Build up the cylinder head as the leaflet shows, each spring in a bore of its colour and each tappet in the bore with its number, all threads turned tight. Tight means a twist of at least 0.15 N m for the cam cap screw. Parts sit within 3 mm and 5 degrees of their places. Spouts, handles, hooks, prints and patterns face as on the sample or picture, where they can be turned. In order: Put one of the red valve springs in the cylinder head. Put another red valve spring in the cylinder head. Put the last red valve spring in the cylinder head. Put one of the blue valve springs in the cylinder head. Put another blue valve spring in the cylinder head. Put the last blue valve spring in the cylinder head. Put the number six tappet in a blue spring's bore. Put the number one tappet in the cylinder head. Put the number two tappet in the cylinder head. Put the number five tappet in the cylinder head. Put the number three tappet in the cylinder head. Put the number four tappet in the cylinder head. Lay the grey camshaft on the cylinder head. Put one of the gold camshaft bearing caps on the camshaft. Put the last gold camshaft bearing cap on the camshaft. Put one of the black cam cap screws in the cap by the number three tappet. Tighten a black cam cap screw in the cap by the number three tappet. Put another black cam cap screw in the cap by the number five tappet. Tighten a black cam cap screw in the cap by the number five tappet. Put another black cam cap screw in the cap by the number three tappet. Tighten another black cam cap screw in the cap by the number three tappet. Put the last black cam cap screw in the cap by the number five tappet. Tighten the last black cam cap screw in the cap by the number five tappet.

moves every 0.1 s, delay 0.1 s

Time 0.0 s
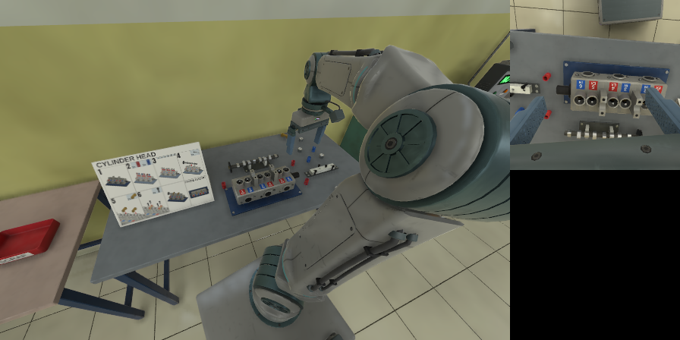C544 R541588367500600500413501450110e540524279 E471545

hold
R500497500
R500490500e500491500
R500482500e500482500
R500477500e500478500
R500475500e500479500
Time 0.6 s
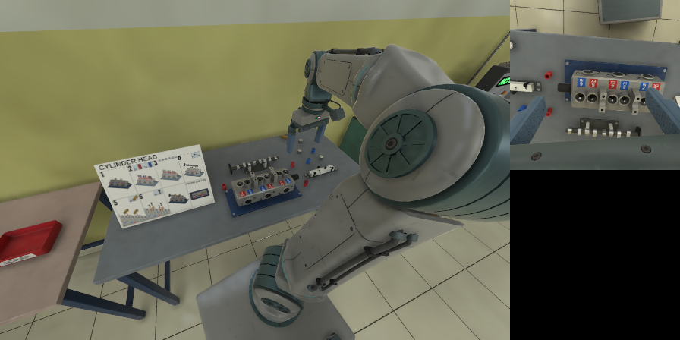C544 R541587367500600500413501450110e540525279 E471545

R500477500e500479500
R500482500e500479500
R500490500e500483500
hold
hold
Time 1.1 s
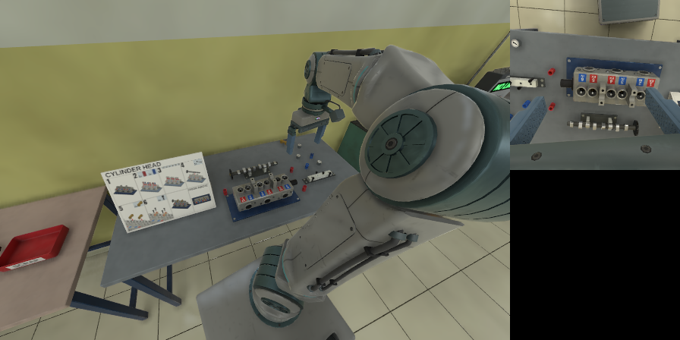C544 R541588367500600500413501450110e540524279 E471545

hold
hold
R501501501500499500460
R504510504500495500460
R507521509500489500460
R512532515500482500466e512504518
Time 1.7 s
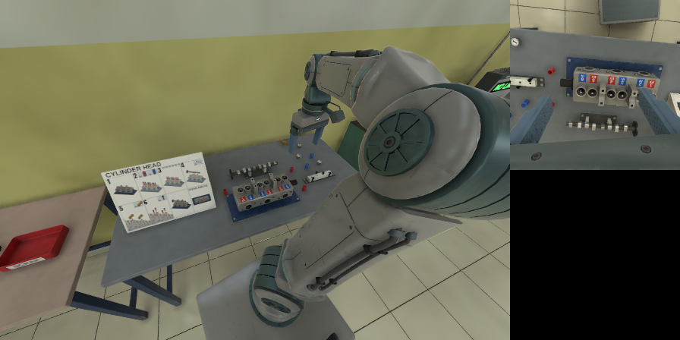C544 R541590368500600500415501448080e540524280 E471545

R516540519500478500500e530510523
R518545521500476500500e543517526
R518546521500475500500e546523527
R517547521501475500500e544526527
R517546521501475500500e541528527
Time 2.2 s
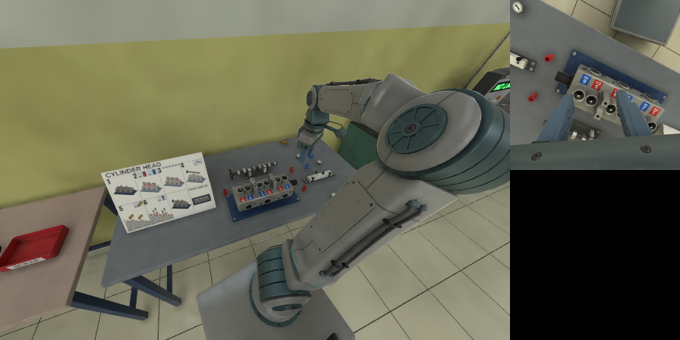C544 R549611377500600500442500419046e556531292 E471545

R518546520500476500500e538530527
R518546521500476500500e534533527
R517545521501475500500e531534526
R517545521501475500500e528535525
R518545520501476500500e525536524
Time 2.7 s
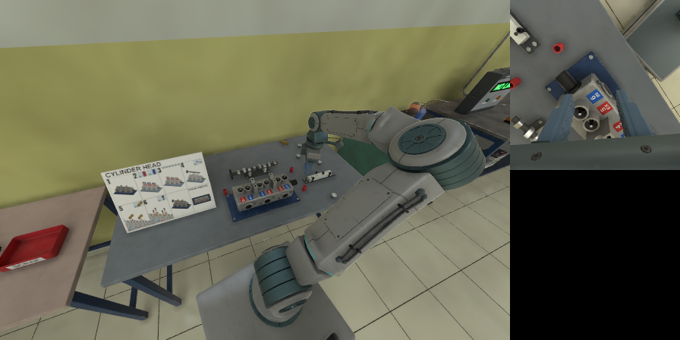C544 R559636389500600500484500401046e576548307 E471545

R518545521501476500500e522538523
R517545520501475500500e519539522
R517545520500475500500
R518544520500476500500
R517543520501477500500
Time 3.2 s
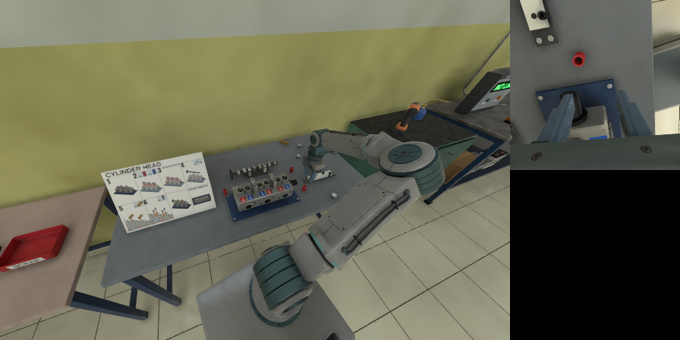C544 R569663401500600499534499406046e589573323 E471545

R513535516501481500500
R509525511501487499500
R505512505501493499500
hold
R501499500500500500500
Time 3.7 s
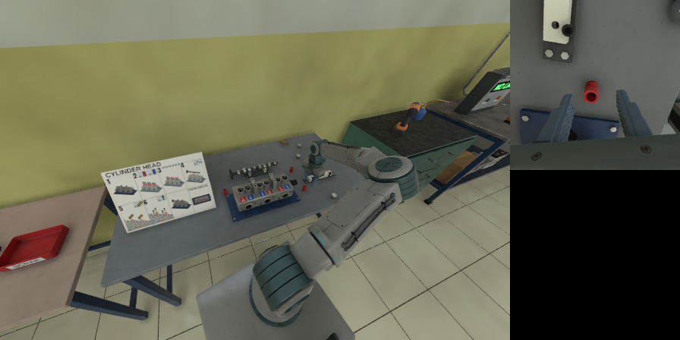C544 R574677407500600500557500418046e591584327 E471545

hold
hold
R494509499
R490519498
R490523499
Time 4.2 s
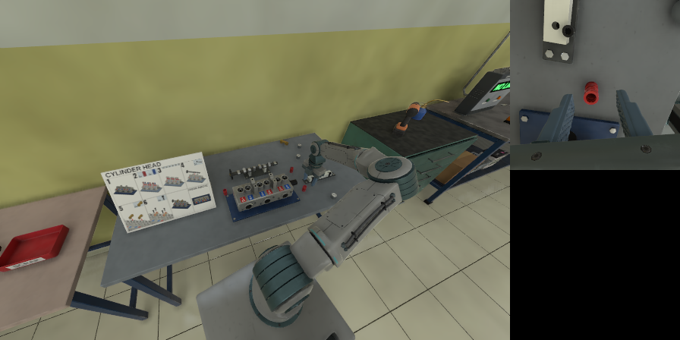C544 R573679407500600500557500418046e591586329 E471545

R493520500
R496512499
hold
hold
hold
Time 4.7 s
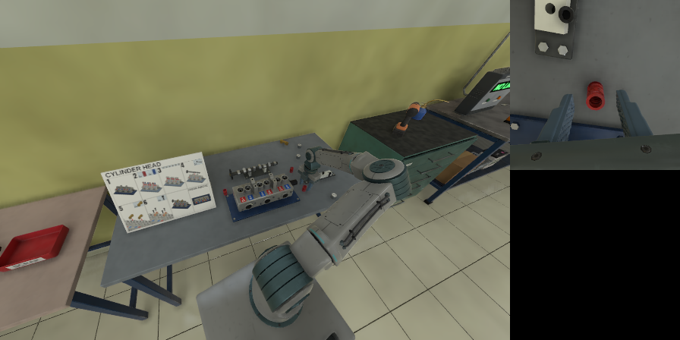C544 R570686407500600500557500418046e591588330 E471545

R500500500500501500460
R500500500500500500460
R500500500500500500465
hold
hold
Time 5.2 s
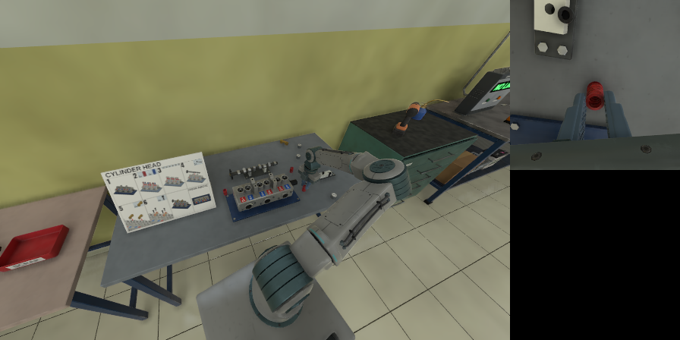C544 R570686407500600500557500418020e591588330 E471545

hold
R500488500
R500475500500501500500
R498462500500503500500
R495454499500504500500
R491450498500504500500
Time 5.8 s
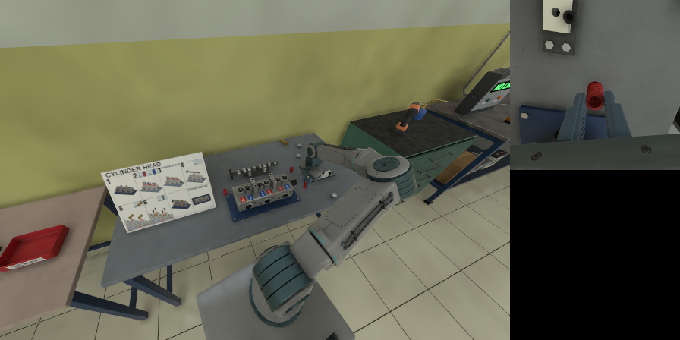C544 R570677407500600500555500416020e590583328 E471545

R486451496500504500500e489469491
R479454495499505500500e486469493
R472458494499505500500e485471494
R465465492500505500500e484474495
R459472490500505500500e483476497
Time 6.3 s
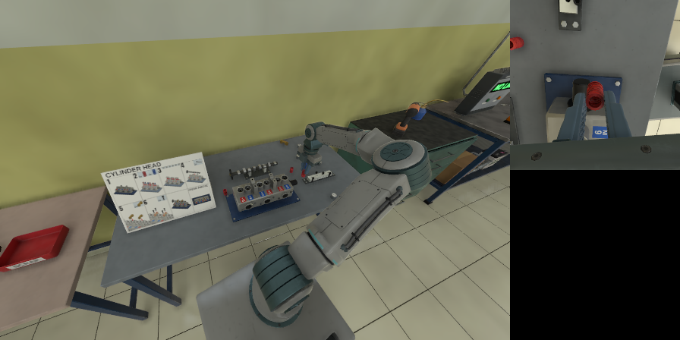C544 R561652404500600500548500412020e584567323 E471545

R454481489500504500500e482480500
R451488489500504500500e482483503
R451493488500504501500e482486506
R450495488499504501500e481486508
R451498488499504500500
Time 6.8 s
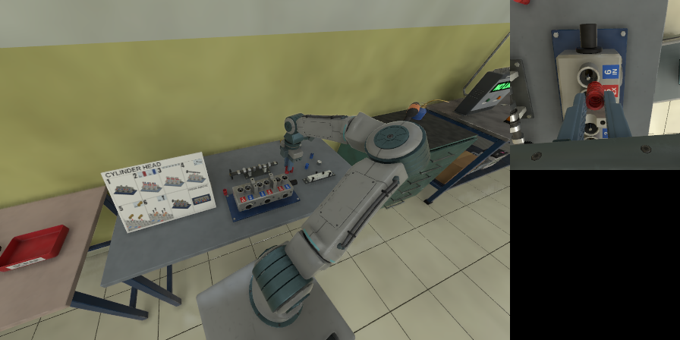C544 R536642398500600500540500408020e575556324 E471545

R452501489500504500500
R464506492500504500500
R477509495
R489507498500501501500
R497503499
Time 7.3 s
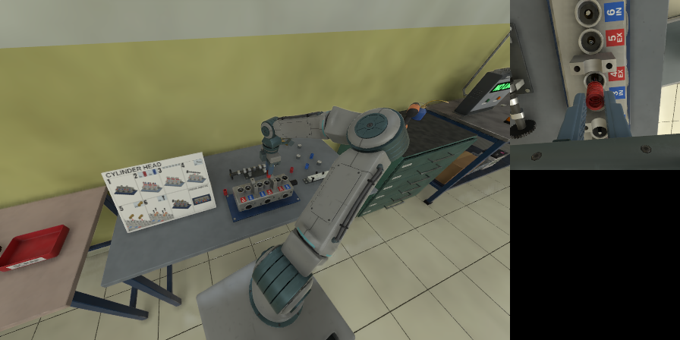C544 R515644393501600500534500406020e566552329 E471545

hold
hold
R500508500
R500516500
R500522499
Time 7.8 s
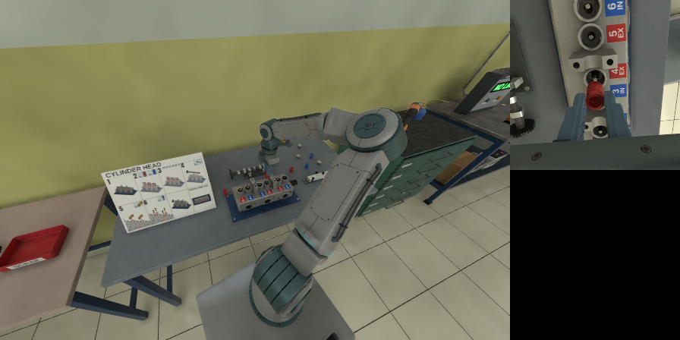C544 R514646393500600500534500406020e566553330 E471545

R500524499501499500500
R500524499
R500522500
R500518500
R500513500
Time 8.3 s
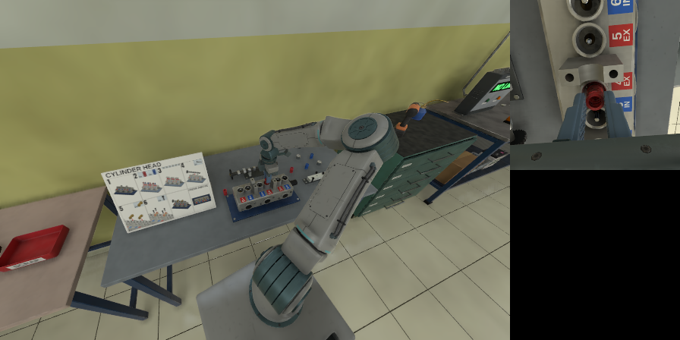C544 R514658393500600501535501406020e567558335 E471545

hold
hold
hold
R500500500500500500527
hold
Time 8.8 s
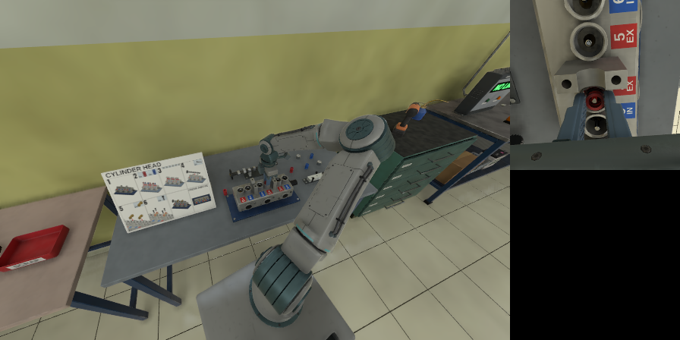C544 R514662393500600501535501406020e567560336 E471545

hold
hold
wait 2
R499489500
R494478501
R478475503
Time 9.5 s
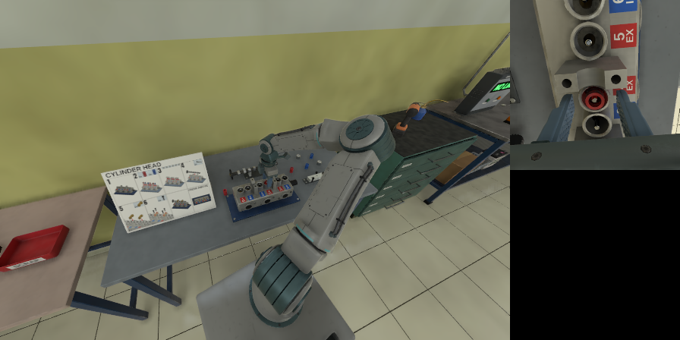C544 R514659393500600501535501406047e566558334 E471545

R461479505
R451487507e469496518
R448494507
R447499507
R447503507
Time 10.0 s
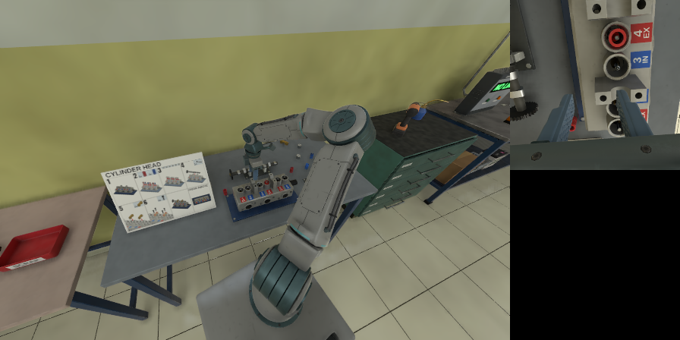C544 R495650396500600501535501406047e555556341 E471545

R448509507
R451515506
R456525505500500500500
R462534505
R472543504
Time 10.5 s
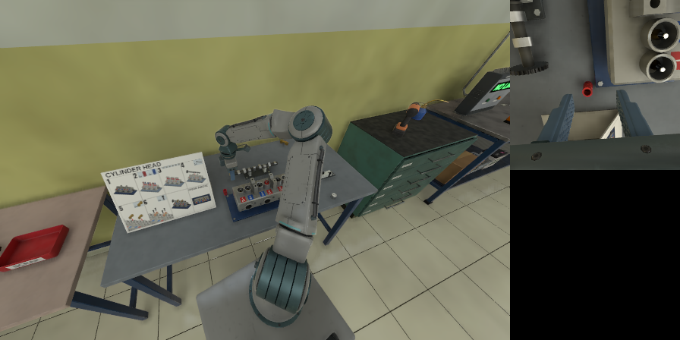C544 R468657399500600500535500406047e536564355 E471545

R482546502
R491539500
R497528500e491513508
R500515500
hold
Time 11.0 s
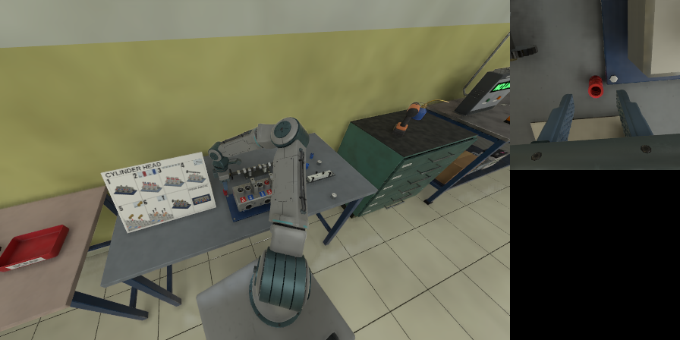C544 R458678400500600500535500406047e527576364 E471545

R500500500500500500500
hold
R500501500
R499507499
R498513498
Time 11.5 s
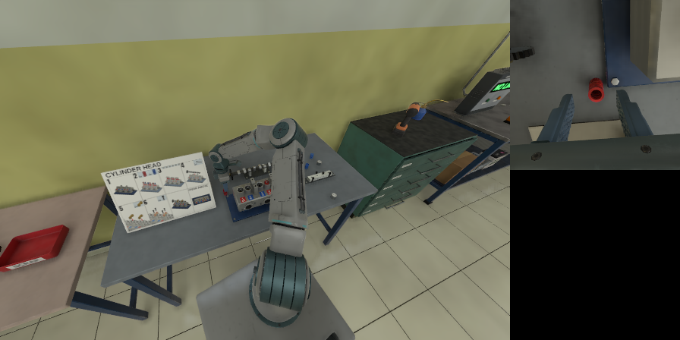C544 R458680400500600500534500406047e526577365 E471545

R497516499
R499515499
R500509500
hold
hold
